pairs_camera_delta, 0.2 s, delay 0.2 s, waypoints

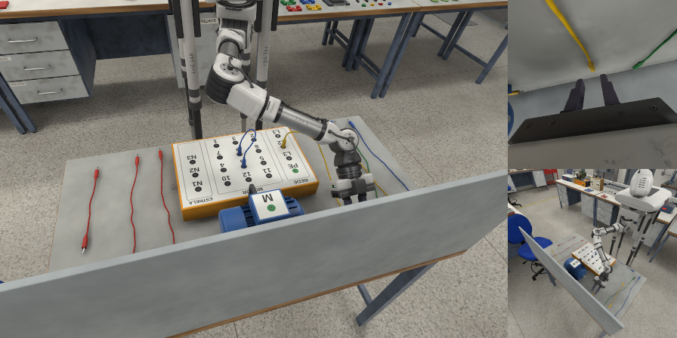R 293 141 836, 20 98 0, 95 -19 23, 30. Base. Camera 746, 5 -67 -74

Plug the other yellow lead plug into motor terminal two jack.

position x=+1 y=+6 z=+3 rotation rx=+0.3 ry=+0.2 rz=+0.1 grip=-6 | base forward=+0 left=+0 turn_left=+0.0
